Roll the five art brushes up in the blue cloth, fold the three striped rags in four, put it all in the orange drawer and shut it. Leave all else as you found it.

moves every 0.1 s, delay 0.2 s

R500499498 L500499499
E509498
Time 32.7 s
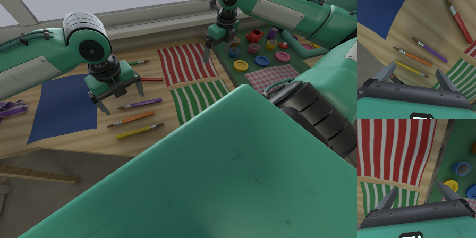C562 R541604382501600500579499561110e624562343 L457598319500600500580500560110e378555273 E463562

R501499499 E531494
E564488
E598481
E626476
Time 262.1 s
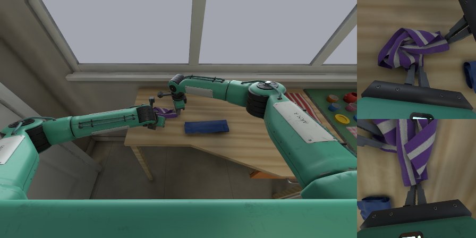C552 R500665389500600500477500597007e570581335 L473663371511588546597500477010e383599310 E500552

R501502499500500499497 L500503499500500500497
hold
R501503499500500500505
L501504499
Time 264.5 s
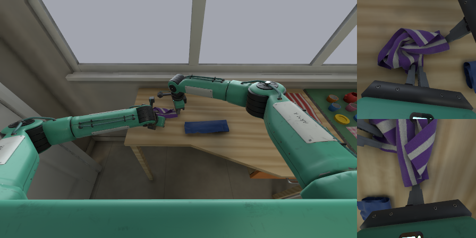C552 R499665389500600500477500597000e570581335 L473663372511588546597500477008e383599310 E500552

hold
R501503499
L500503499
hold
hold
L501504499
hold
hold
L500503499
hold
hold
L500504499
hold
hold
L500503499
hold
hold
L500504499
hold
hold
L500503499
hold
hold
L500504499
hold
hold
hold
L500503499
hold
hold
L500504499
hold
hold
L500503499
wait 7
R502501498 L500503499499500500500
R502499498500501500500 L500502498
R503496499500501501500 L500501498
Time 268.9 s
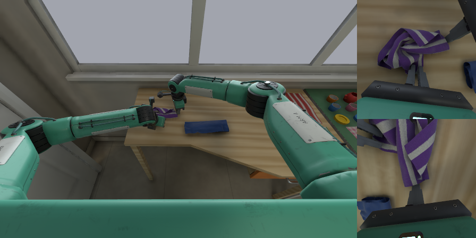C552 R500665389500600500477500597000e570581335 L473663371511588546597500477008e383599309 E500552

R503492499 L500500498
R503490498500501502500 L500498498499500500500
R503489498 L500496498
R504489499500501502500 L500494499
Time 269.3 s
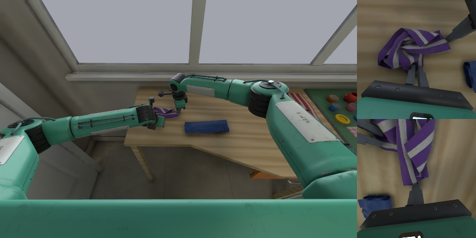C553 R500662389498600500478500598000e573580335 L473662371511588545597500476008e383599309 E500552

R503488499499501502500 L500492499500501501495
R503489499499501502500 L500489499500502500500
R503489499 L500487499500503500500
R503491499500501501500 L500486499500504500500
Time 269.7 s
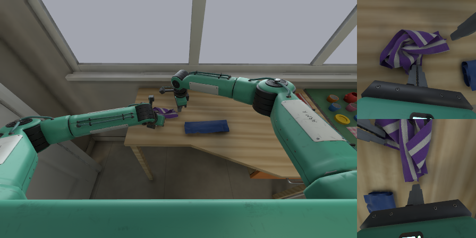C553 R502658389495600499479500598000e576579335 L472659371512589545597500475002e382597309 E500552

R502492498500501502500 L500487499500503500500
R502495498 L500489499500503500500
R502496499 L500493499
L500496499
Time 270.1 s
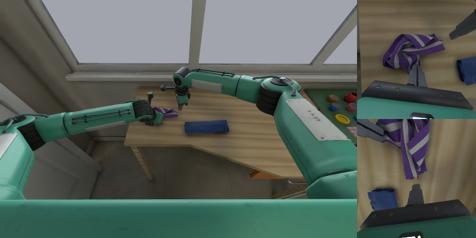C553 R502655388494600499480500598000e578578335 L472654370514589544595500470002e380594309 E500552

L500498500
hold
hold
R502497498500500502510 L501494499501503500500
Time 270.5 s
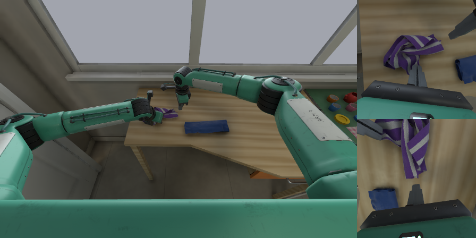C553 R503655389494600499480500598000e579577335 L472654371514589544595500470002e380594309 E500552

R504494497499501504509 L500488499501506500500
R506492497499501506500 L499483500501508499500
R506491496499501507503 L499480500501509499500
R508489496499502508500 L499476500502511499500e490484499
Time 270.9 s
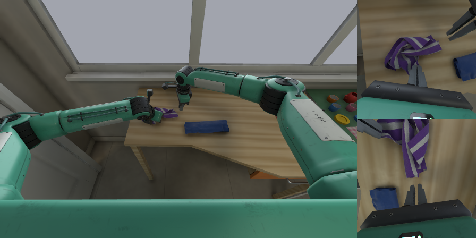C553 R504652388488599498481500598008e582578334 L472649371518588544593500462002e378592309 E500552

R508488495498502509506 L498473500502512499500e489481499
R509487495498502510500 L498471500502513499500
R508487495498502511504e522502493 L498470500502513499500
R508486494498502512500 L498468500502514498500
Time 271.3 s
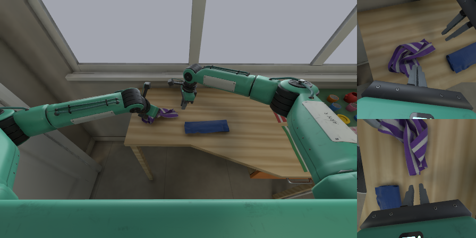C553 R507647386475597496484500599019e592578332 L471638371527586542585500447002e373584308 E500552

R508486494498502512504 L498468500502515498500
R508487494498502511500 L498466500502515498500
R507488494499502511504 L498467500502515499500
R506488494499502511500 L499468500502514498500
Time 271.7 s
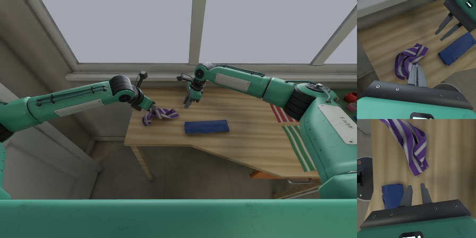C552 R510642385461592495487500599023e602579328 L470626372537585539573499432002e368577306 E500552

R505489494499502511503 L499469500502513498500
R504490494499501510500 L499470500502513498500e495486498
R502492494499501510500 L499471500502512498500
R500493494499502509500 L499473499502511498500
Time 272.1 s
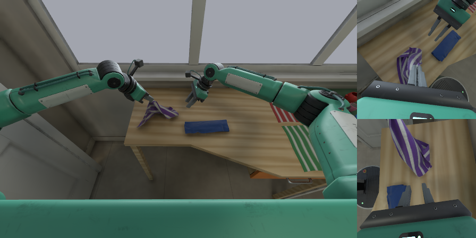C552 R512638383447585495490500599030e610583323 L469613372546583533558500419002e366572304 E500552

R499494493499502509500 L499473499501511498500
R499493493499502509500 L499472499501511498500
R498494493500501510504 L500470499501511497500
R498494493500501510500 L500470499501511497500
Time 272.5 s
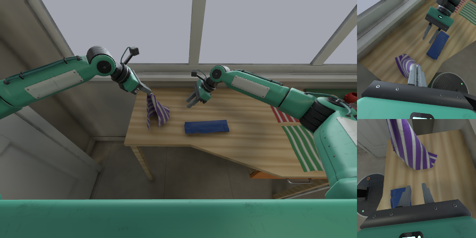C552 R512636381437577495492500600030e614586319 L469602372553581526545500411002e365568303 E500552

R498494492499502510505 L499470499501511497500
R496493491499502510500e507508492 L499470499501511496500
R496494492500502509506 L500469499501511496500
R496495492500501509500 L500470499501511497500e506492507
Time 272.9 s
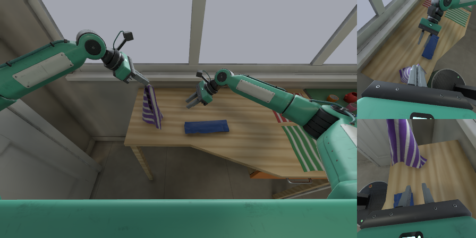C552 R511633378426567496495500600034e618590315 L468590372560577518530499405002e365566304 E500552

R496496492500501509500 L500471499501511497500e506492507
R496495493500502509500 L500473499501510497500e505495506
R496496492500502508500 L500475499501509497500e506496507
R497495493499501507500 L499477500500508497500
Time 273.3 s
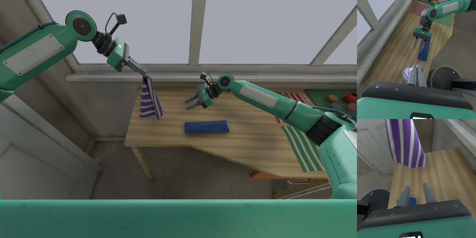C552 R509631375418557499498499600036e620594311 L468577372567574509513500401002e366563306 E500552

R497496494500501506503 L500479499500507497500
R497496495500501506500 L500483499501506498500
R498497495500500505504 L500486499501505498500
R499498496500500503500 L500489499500504499500
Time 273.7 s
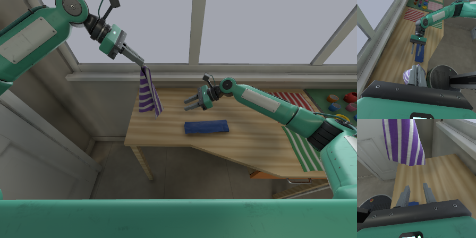C552 R508630373413550499499500600039e622598308 L468570372570572503504500400002e368562308 E500552

R499499497 L500493499500502499500
R499499499500500501500
hold
R500499499
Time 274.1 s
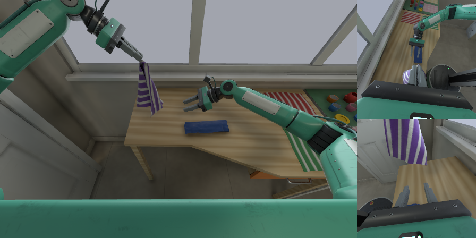C552 R507630372412547499499500600040e622599307 L468567372571571500501500400002e369561309 E500552

hold
hold
hold
hold
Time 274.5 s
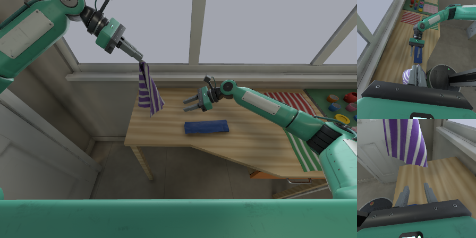C552 R507630372412547499499500600040e622600307 L468567372571571500501500400002e369561309 E500552

hold
hold
hold
hold
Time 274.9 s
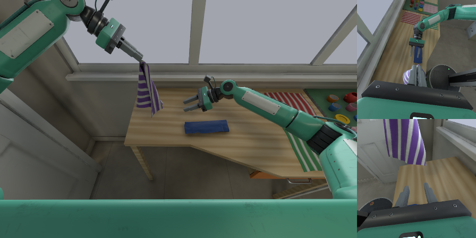C552 R508630372412547499499500600040e622600307 L468567372571571500501500400002e369561309 E500552

hold
hold
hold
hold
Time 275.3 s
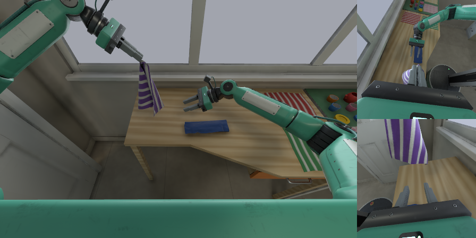C552 R508630372412547499499500600040e622600307 L468567372571571500501500400002e369561309 E500552

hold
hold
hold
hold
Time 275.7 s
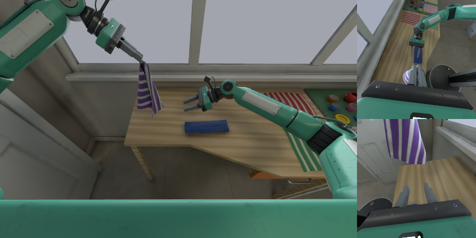C552 R508630372412547499499500600040e622600307 L468567372571571500501500400002e369561309 E500552

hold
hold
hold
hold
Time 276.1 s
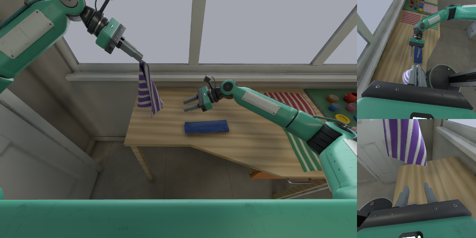C552 R508630372412547499499500600040e622600307 L468567372571571500501500400002e369561309 E500552

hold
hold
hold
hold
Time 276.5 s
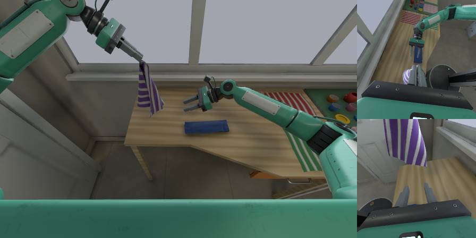C552 R508630372412547499499500600040e622600307 L468567372571571500501500400002e369561309 E500552

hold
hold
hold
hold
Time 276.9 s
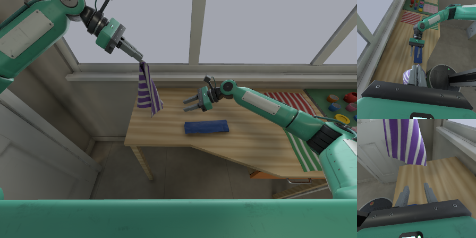C552 R508630372412547499499500600040e622600307 L468567372571571500501500400002e369561309 E500552

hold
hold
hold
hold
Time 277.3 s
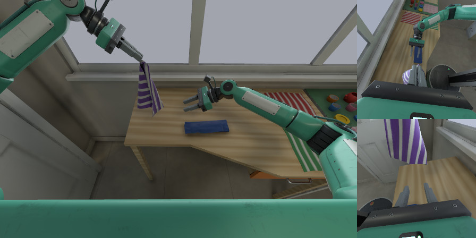C552 R508630372412547499499500600040e622600307 L468567372571571500501500400002e369561309 E500552

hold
R500498498500502501500 L501498499500498500500
R500496497501504502500 L501498499500495500500
R500496496501505502500 L501498500500493500500
R499495496501506503500 L501497500500492500500
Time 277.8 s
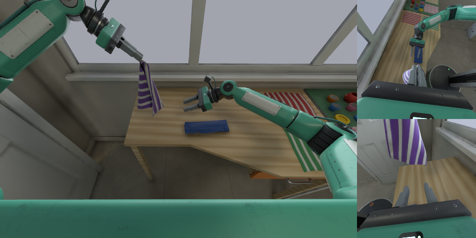C553 R508629372411546503503499600040e623600306 L468567372571571504505500400002e368561308 E500552

R498496496501507503500 L501497500500491500500
R499495496502507503500 L500498500500490500500
R499494495502507504500 L500498501501489500500
R499494495502508504500 L501497501501489500500
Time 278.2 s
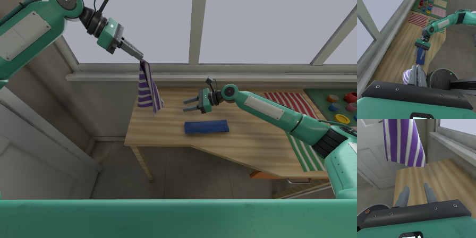C552 R507627370410542512512498599040e626600303 L468566373570571513519500402002e366560306 E500552

R499494495502508504500 L502497500500489500500e497493497
R499493495502508504500 L501497501500488500500
R498493495502509504500 L501497501500487500500
R498494495502510504500 L501497501500487500500
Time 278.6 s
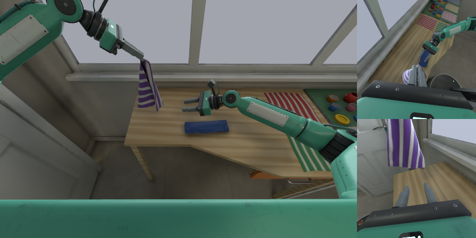C552 R506626369410537522522496597040e629601300 L468566373567571523533500405002e364558305 E500552

R499493495502509505500e508492499 L501497500500487500500
R499494494502509505500e507491500 L502497500500486500500
R499494494502509505500e504499497 L501497501500486500500
R497492493502509505500 L501496501500487500500
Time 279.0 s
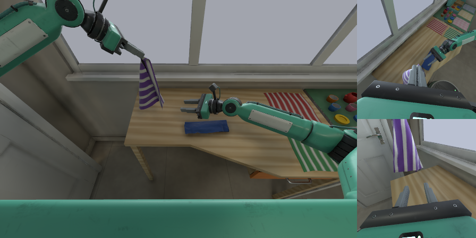C552 R506622367412529537537496593040e633596299 L469564374560571537553500415002e364556304 E500552

R496493492502509505500 L501497501500487500500
R496493493502509505500 L502497501500487500500e503492503
R498493495502509504500 L502497501501487500500
R498493495502509504500 L502497500500487501500
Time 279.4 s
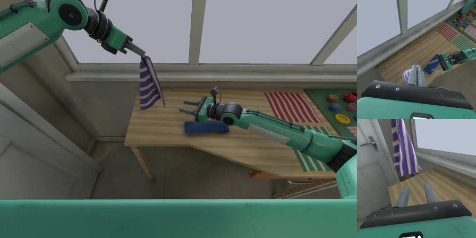C552 R505620365415523547548496588040e631609291 L469564375553571546566499425002e364553304 E500552

R498494495502509504500 L501497501500488501500
R498494495502508504500 L501497501500489500500
R498494495502508504500 L500498501500489500500
R498494496502508504500 L500498500500489500500
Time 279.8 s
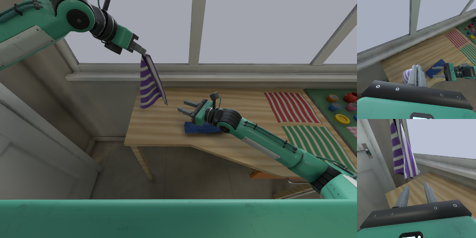C552 R504618363420518558558497581040e623625281 L470563376544571555578500437002e366550306 E500552

R498495496502507504500 L501497500500490500500
R499495496501506503500 L502497500501491500500
R499496496501505503500 L501498500500493500500
R499496496501505503500 L501499500500494500500
